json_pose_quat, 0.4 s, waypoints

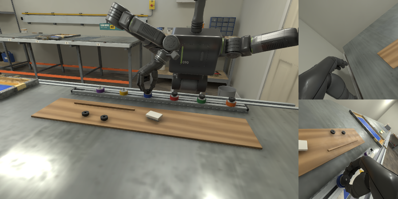R 472 -199 46, 0 0 -100, 41 -91 0, 14, tips 5 32 123, 25 61 126, 6 60 125, -10 40 60, -21 39 54. L 504 383 333, 0 0 -100, -100 0 0, 96, tips 15 12 123, 21 -106 124, 4 -106 125, -13 -107 122, -28 -104 102. Base. Camera 1186 -51 337, -89 -17 -42, -20 98 2
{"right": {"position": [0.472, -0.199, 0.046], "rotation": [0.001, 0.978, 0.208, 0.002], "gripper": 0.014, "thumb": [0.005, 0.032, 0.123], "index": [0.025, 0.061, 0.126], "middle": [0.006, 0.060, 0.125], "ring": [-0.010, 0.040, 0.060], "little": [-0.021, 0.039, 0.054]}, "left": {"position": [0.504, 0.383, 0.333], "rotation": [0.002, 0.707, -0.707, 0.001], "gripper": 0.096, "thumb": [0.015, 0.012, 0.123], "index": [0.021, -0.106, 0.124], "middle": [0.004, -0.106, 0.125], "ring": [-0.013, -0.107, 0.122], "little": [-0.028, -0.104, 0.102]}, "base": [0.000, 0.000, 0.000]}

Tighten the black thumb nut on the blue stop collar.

{"right": {"rotation": [-0.001, 0.998, 0.056, -0.002], "gripper": 0.000, "thumb": [0.021, 0.059, 0.113], "index": [0.021, 0.046, 0.120], "middle": [0.006, 0.049, 0.119], "ring": [-0.010, 0.041, 0.058], "little": [-0.021, 0.040, 0.052]}, "left": {"position": [0.503, 0.383, 0.333]}}
